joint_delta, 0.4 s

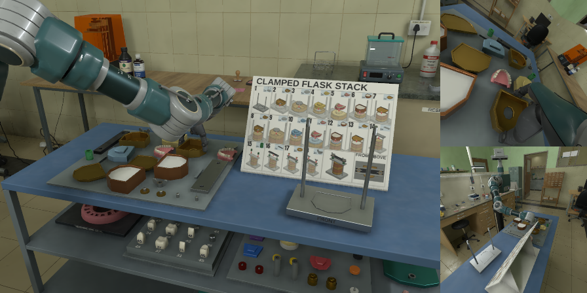R joints 42 34 -31 54 81 -75 -78, 602 -252 887, 0 0 -100, 30 96 0, 84, tips 15 0 125, 23 98 127, 6 99 125, -10 40 65, -21 39 59. Torso joints 825. Base. Camera -450 -696 1397, 86 29 -41, 31 -95 -2

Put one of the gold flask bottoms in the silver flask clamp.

R500500500500500500501483t501537497i499483502m500479498r500500495l501500496 B500500500
